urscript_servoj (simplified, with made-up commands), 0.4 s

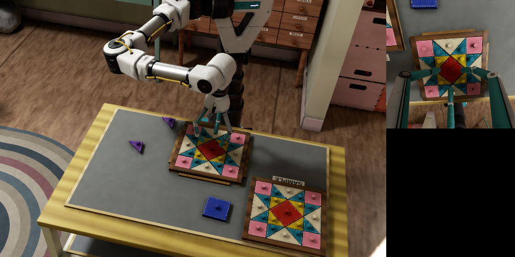R joints 84 48 -72 102 -95 102 17, 513 -174 910, 0 0 -100, -81 -59 0, 60, tips 0 -37 200, 31 18 200, -31 18 200. Torso joints 289. Base. Camera 1578 -434 1992, -71 13 -69, 13 99 5
servoj([1.4740, 0.8366, -1.2526, 1.7801, -1.6586, 1.7731, 0.2893])
rq_move(168)
set_thumb([0.000, -0.037, 0.200])
set_index([0.031, 0.018, 0.200])
set_middle([-0.031, 0.018, 0.200])
set_torso([0.289])
set_base([0.000, 0.000, 0.0000])

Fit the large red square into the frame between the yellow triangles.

servoj([1.6158, 0.7981, -1.2952, 1.7043, -1.5696, 1.8191, 0.2771])
rq_move(110)
set_thumb([0.000, -0.057, 0.200])
set_index([0.048, 0.028, 0.200])
set_middle([-0.049, 0.028, 0.200])
set_torso([0.290])
set_base([0.000, 0.000, 0.0001])
